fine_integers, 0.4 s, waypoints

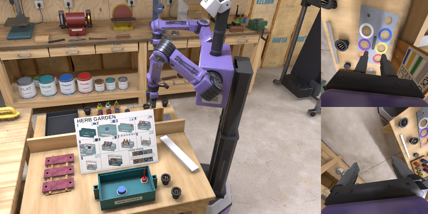R 430 -385 312, 0 0 -100, 0 100 0, 94. L 389 17 137, 0 1 -100, -32 95 1, 36. Base. Camera 187 1414 1152, 9 -81 -59, -99 -14 4
43004,-38491,31238,-15,31397,11,9400,38949,1666,13726,-5024,30947,146,3649,0,0,0

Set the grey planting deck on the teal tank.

42981,-38467,31232,-15,31401,14,9400,38405,1050,1824,-4629,31082,-7,3648,2,-1,-2
